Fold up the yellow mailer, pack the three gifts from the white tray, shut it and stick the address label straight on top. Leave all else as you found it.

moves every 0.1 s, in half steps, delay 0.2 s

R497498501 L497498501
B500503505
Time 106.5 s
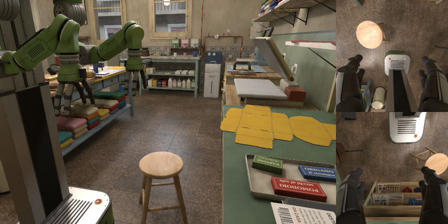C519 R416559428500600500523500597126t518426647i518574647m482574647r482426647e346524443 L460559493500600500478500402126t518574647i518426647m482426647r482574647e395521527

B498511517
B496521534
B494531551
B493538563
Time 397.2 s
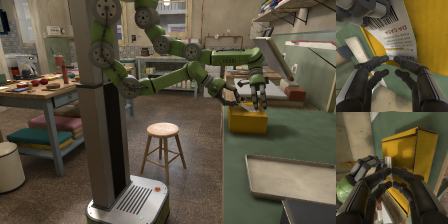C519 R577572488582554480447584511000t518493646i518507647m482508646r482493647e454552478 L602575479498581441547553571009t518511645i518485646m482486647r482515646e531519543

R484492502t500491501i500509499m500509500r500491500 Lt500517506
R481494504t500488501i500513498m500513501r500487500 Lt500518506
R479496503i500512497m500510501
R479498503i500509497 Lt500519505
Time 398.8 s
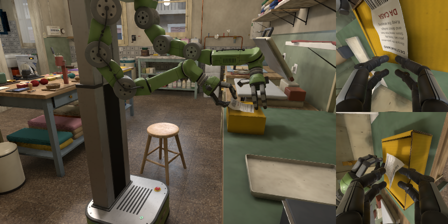C519 R571570489582554480447584510027t518479647i518522646m482521646r482479646e449552477 L602575479499581441547553571012t518514646i518485646m482486647r482515646e531519543

Ri500499500
R500500500 Lt500516504
Rt500505501i500501500
Rt500506500i500497501
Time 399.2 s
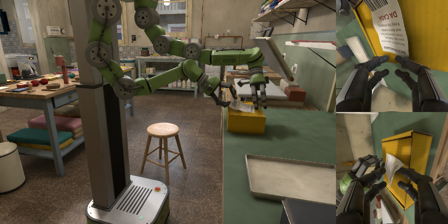C519 R572570489582554480447584510026t518479647i518521647m482521646r482479646e449552477 L602575479499581441547553571012t519513646i518485646m482486647r482515646e531519543

Rt500506500i500496500 Lt500516505
Rt500508498i500496500
Rt500508498i500495499
Rt500508498i500494498
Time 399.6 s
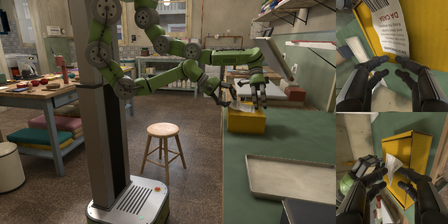C519 R572570489582554480447584510017t518485647i518518647m482521646r482479646e449552477 L602575479499581441547553571012t518513645i518485646m482486647r482515646e531519543

Rt500506499i500494498
Ri500494498
Ri500495499
hold
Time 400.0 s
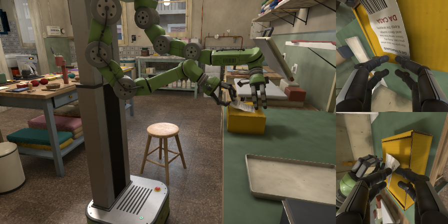C519 R572570489582554480447584510002t518495645i518512646m482521646r482479646e449552477 L602575479499581441547553571012t518513646i518485646m482486647r482515646e531519543

hold
R497494501499500497500
R494490501499502494500t501501500
R492486502500502493500 Lt501516505
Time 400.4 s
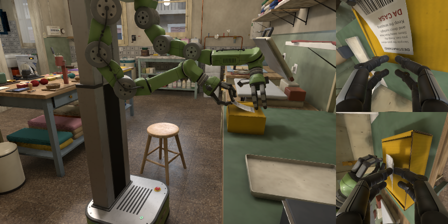C519 R572570489582554480447584510000t518495645i518510645m482521646r482479646e449552477 L602575479499581441547553571012t518513646i518485646m482486647r482515646e531519543

R492484502498502492500t501500500
R494478501496500488500
R496472499497500483500
R496466499496500481500 Lt500515505
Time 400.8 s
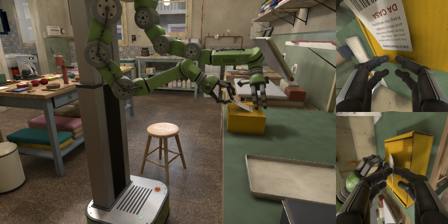C519 R570567489584550478451587510000t519495645i518510645m482521646r482479646e446553477 L602575479499581441547553571012t519513646i518485646m482486647r482515646e531519543

R494470501498500482500
R499480502499500487500
R500492500
hold
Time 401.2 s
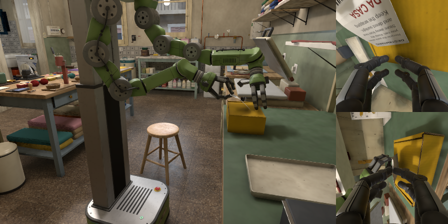C519 R569560489590538478462592508000t519495645i518509645m482521646r482479646e443554476 L602575479499581441547553571012t518513646i518485646m482486647r482515646e531519543

hold
L494504501
L494492501
L496484502
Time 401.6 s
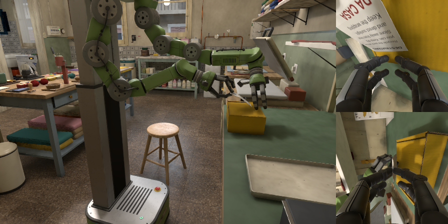C519 R570560489590537478464593508000t519495645i518509645m482521646r482479646e443554476 L602575479499581441547553571012t518513646i518485646m482486647r482515646e531519543

R500500500 L495476504
R507506497499498497500 L488476514502500508500t500506501
R516512494501494496500 L480474523504502519500t500496499
R521516490502494494500 L478474526505502525500t500489497
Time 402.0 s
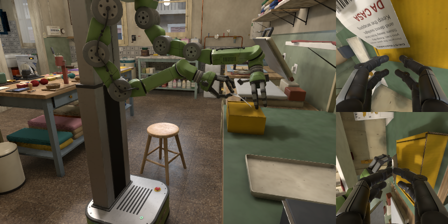C519 R570560489590537478464593508000t519495645i518509645m482521646r482479646e443554476 L601571479498581441546553571026t519527650i518485646m482486647r482515646e530518544

R521518490502494497500 L475476527507502526500t500489497
R513520494502496501500 L475478527507502526500
R506518499502498508500 L478480526506502523500t500497499
R502518501502498511500 L481498514503502517500
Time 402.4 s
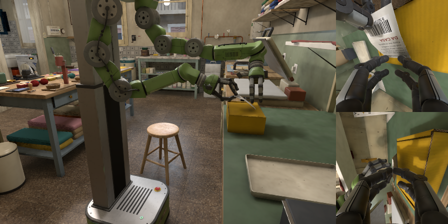C519 R575564487592535482466594508000t519495645i518509645m482521646r482479646e445554476 L597567485484582444538557573016t519517647i518485646m482486647r482515646e534511545

R500516500504500512500 L487514501
R498518499503500517500 L491516496
R496514499504500519500
R494512501503500521500
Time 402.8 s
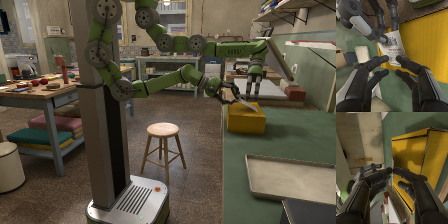C519 R575568487589541483460591509000t519495645i518509645m482521646r482479646e446554476 L594567487476581446533559574014t519515647i518485646m482486647r482515646e536508545

R494512501504500519500
R497506501503500514500
R497502501
R497500501
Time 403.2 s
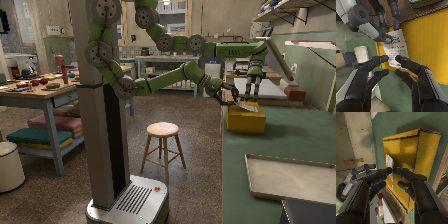C519 R575571487582555484447584511000t519495645i518509645m482521646r482479646e450552477 L594568487476581446533559574014t519515647i518485646m482486647r482515646e536509545

hold
hold
hold
R497498501
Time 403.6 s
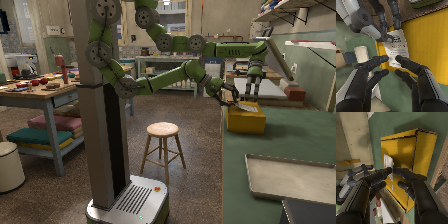C519 R575571487581556484445583512000t519495645i518509645m482521646r482479646e450552477 L594568487476581446533559574014t519515647i518485646m482486647r482515646e536509545

R496498499
hold
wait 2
L498508499
L500520500497498501500
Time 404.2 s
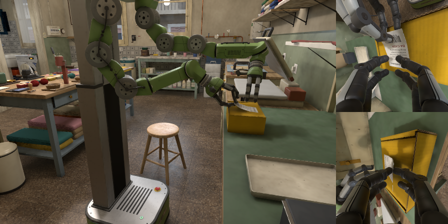C519 R574571487581556484445583512000t519495645i518509645m482521646r482479646e450552477 L594568487476581446533559574014t519515647i518485646m482486647r482515646e536509545

L501526498496498502500
L501524498496500502500
L499520497497500501500
L497520501
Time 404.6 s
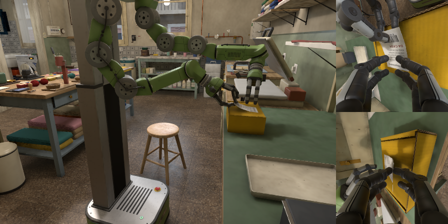C519 R574571487581556484445583511000t519495645i518509645m482521646r482479646e450552477 L595572486475580445532561573014t519515647i518485646m482486647r482515646e538510545

L496520502
L496518502
L496512499
Rt499502499 L496506499
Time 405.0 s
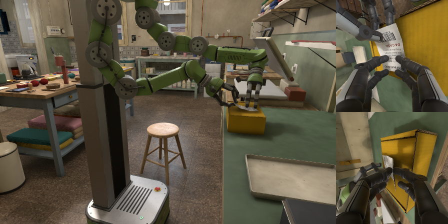C519 R574571487581556484445583512000t519495645i518509646m482521646r482479646e450552477 L595576486475579444532561572012t519513646i518485646m482486647r482513646e538511545

Rt498502498 L494492498t500504501r500504502
L494478494t500505502
R498498499t498502499 L493478478t500504501
L489486462t500501500
